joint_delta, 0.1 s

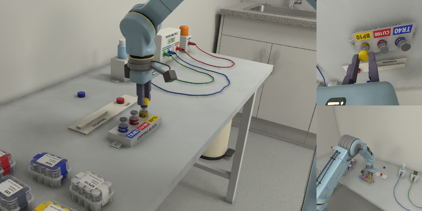R joints 4 47 10 92 -25 53 -6, 611 23 76, -6 0 -100, -5 100 0, 23. Torso joints 527. Camera 208 689 424, 43 -80 -42, -87 -49 6

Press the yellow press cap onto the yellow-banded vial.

R500508498502502488504478
